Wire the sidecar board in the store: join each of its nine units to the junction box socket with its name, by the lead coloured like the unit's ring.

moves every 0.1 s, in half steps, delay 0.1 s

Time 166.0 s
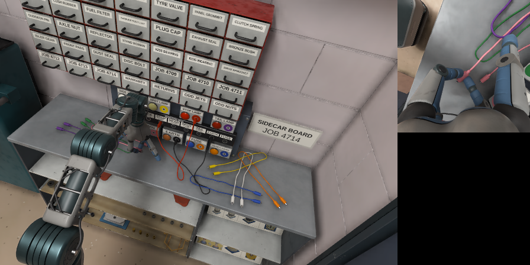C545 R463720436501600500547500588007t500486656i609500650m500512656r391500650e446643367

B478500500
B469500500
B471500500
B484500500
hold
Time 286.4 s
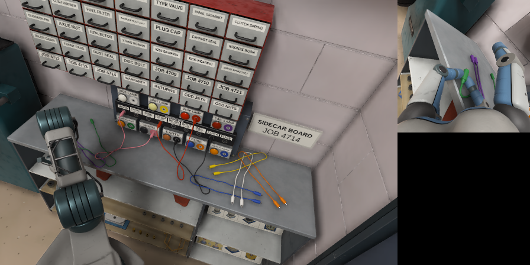C545 R378733434454524585588500548006t500487655i588500659m500512656r394500651e409648393

Ri479500504
Ri479500503
Ri479500501
hold
hold
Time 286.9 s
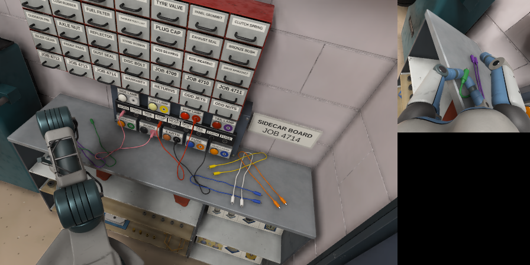C545 R378733434454524585588500548006t500487655i559500665m500512656r394500651e409648393

hold
Re485498489
Re477494483
Re477496483
Re477498481
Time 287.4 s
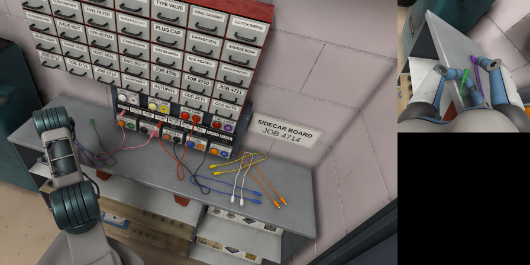C545 R378733434453524585588500548006t500487655i550500665m500512656r394500651e406647391

R496502499e476496477
R495492497e485488479
R497480495e493476479
R496466491498504500500e501460471
R494458485496508499500e503444454
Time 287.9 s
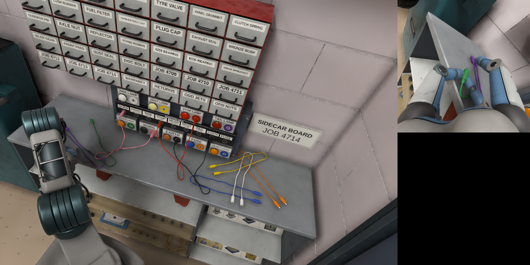C545 R377731433453525585588500548006t500487656i550500665m500512656r394500651e403641385

R491446480491512496500
R487432474488514495500
R489416480484518496500e508402323
R497402495482520494500
R520400516482524492500
